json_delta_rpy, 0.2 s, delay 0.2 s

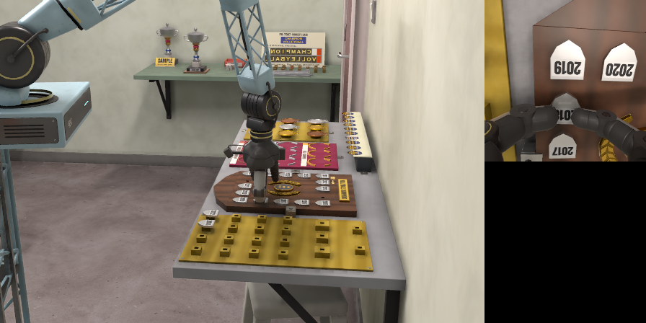R 627 203 24, 1 6 -100, 18 98 6, 14, tips 0 -20 158, 30 124 157, 0 17 160, -30 124 157. Base. Camera 469 -1407 651, 6 95 -30, 100 -7 0

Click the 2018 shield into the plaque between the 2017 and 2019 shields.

{"arm": {"position": {"x": -0.1, "y": -0.3, "z": -9.2}, "ring": {"ring_x": 0.0, "ring_y": 0.7, "ring_z": -1.7}}}
